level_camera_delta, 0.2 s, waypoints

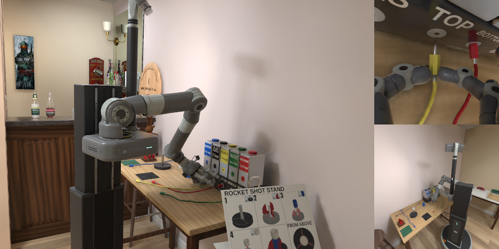R 144 589 1619, 75 66 -5, 40 -51 -76, 8, tips 0 -19 158, 30 94 177, 0 12 161, -30 95 176. Base. Camera 622, 1 15 99, 100 -5 0

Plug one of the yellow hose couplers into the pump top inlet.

R502500502500500500492t500508495i500498500m500486492r500498501 B500500500
